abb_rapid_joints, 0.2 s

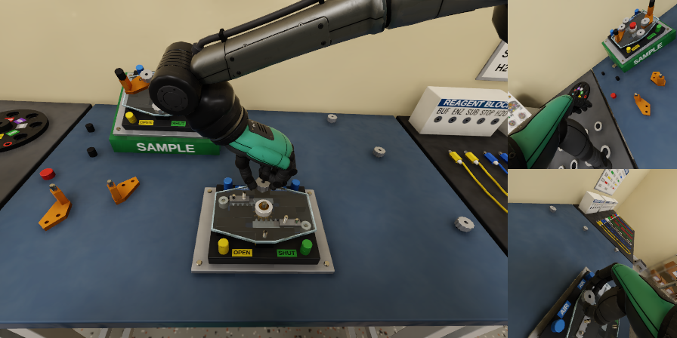R joints 135 20 -122 104 107 -103 164, 454 -135 72, 0 -3 -100, -7 -100 3, 20, tips 14 29 124, 24 65 126, 6 63 125, -10 42 57, -22 41 51. L joints 56 84 -24 117 82 -76 21, 496 346 154, 0 0 -100, -99 17 0, 96, tips 15 12 123, 21 -106 124, 4 -106 125, -13 -107 122, -28 -104 102. Torso joints 182. Base. Head -16 32. Camera 175 -24 380, 69 -23 -68, -26 -96 6
T_ROB_R: MoveAbsJ [134.9,20.3,-122.4,104.5,107.0,-103.4,164.4], vmax, fine, tool0;
T_ROB_R: g_MoveTo 20.4;
T_ROB_R: Set_thumb [13.9,28.5,124.3];
T_ROB_R: Set_index [24.2,64.5,125.7];
T_ROB_R: Set_middle [6.3,63.4,125.0];
T_ROB_R: Set_ring [-9.9,41.6,56.6];
T_ROB_R: Set_little [-21.7,41.2,51.5];
T_ROB_L: MoveAbsJ [56.2,83.9,-23.9,116.5,82.4,-75.7,20.6], vmax, fine, tool0;
T_ROB_L: g_MoveTo 96.0;
T_ROB_L: Set_thumb [15.0,12.1,123.0];
T_ROB_L: Set_index [21.1,-105.7,124.2];
T_ROB_L: Set_middle [3.9,-106.4,125.5];
T_ROB_L: Set_ring [-12.5,-106.9,121.5];
T_ROB_L: Set_little [-28.1,-104.4,102.2];
Set_torso [181.5];
Set_base [0.0,0.0,0.0];
Set_head [-15.6,31.9];

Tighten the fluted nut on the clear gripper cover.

T_ROB_R: MoveAbsJ [137.4,22.5,-122.7,111.2,99.6,-99.6,154.6], vmax, fine, tool0;
T_ROB_R: g_MoveTo 21.7;
T_ROB_R: Set_thumb [13.9,27.5,124.3];
T_ROB_R: Set_index [24.0,65.2,125.3];
T_ROB_R: Set_middle [6.3,64.2,124.6];
T_ROB_R: Set_ring [-10.0,40.5,57.6];
T_ROB_R: Set_little [-21.7,40.2,52.5];
T_ROB_L: MoveAbsJ [56.3,84.0,-23.8,116.6,82.4,-75.8,20.6], vmax, fine, tool0;
T_ROB_L: Set_thumb [15.0,12.0,123.1];
T_ROB_L: Set_middle [3.9,-106.3,125.5];
Set_head [-15.8,31.9];
